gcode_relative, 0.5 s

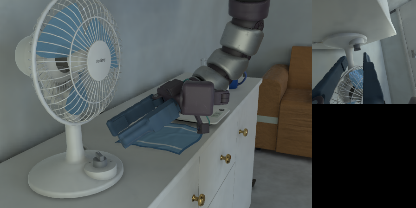R 267 598 99, -17 90 -40, -98 -18 0, 60. Camera -393 747 372, 91 -31 -28, -32 -95 -1

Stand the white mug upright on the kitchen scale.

G91 G1 X57.2 Y-52.5 Z24.3 A-4.3 B3.3 C-14.0 S88.1
